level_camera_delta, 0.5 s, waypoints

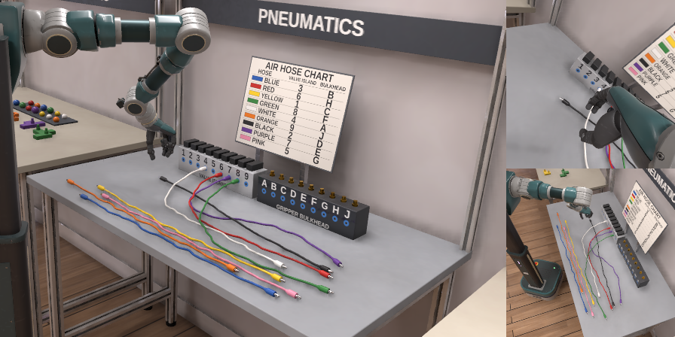R -275 592 1812, 0 100 -1, 64 1 76, 40, tips 15 19 124, 24 74 125, 6 74 125, -10 40 66, -21 39 59. Base. Camera 714, 2 32 95, 100 -6 0

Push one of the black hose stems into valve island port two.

R501500500500500500499t500500500i500500500m500501500r500500500l500500500 B544511499
